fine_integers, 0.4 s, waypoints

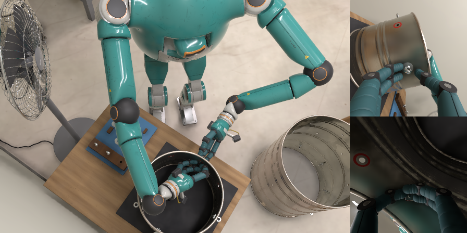R 552 -7 128, -50 75 -43, -42 -64 -64, 1, tips 0 -11 131, 12 -2 126, -12 15 131. L 522 1 136, 74 -68 0, -21 -23 95, 23, tips 0 20 145, 12 -19 146, -12 -20 146. Base. Camera 782 -178 1253, -35 9 -93, 15 99 4
55202,-655,12816,-21159,2178,8500,69,0,-1109,13060,1152,-183,12552,-1151,1523,13126,52241,121,13598,15884,4203,8875,2269,0,2050,14496,1151,-1906,14650,-1152,-1953,14645,0,0,0

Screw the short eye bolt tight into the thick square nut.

55120,-567,12800,-21155,2181,8488,0,0,581,11738,1152,-515,12342,-1152,-372,12123,52205,290,14117,12178,9948,2262,2239,0,2059,14493,1151,-1921,14631,-1152,-2008,14669,1,14,-1
